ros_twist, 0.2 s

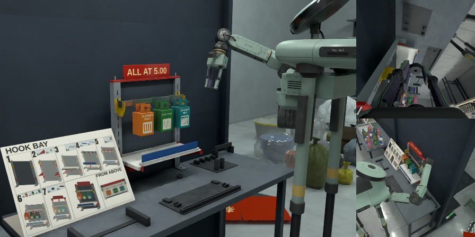R 635 24 405, -8 37 -93, -98 -22 0, 30. Base. Camera -479 1303 575, 71 -67 -19, -69 -73 0

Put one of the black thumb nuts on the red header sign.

twist: {linear: {x: 0.135, y: 0.132, z: 0.136}, angular: {x: 0.08, y: -0.01, z: -0.48}}
gripper: {position: 0.020}
cmd_vel: {linear: {x: 0.000, y: 0.000}, angular: {z: 0.00}}
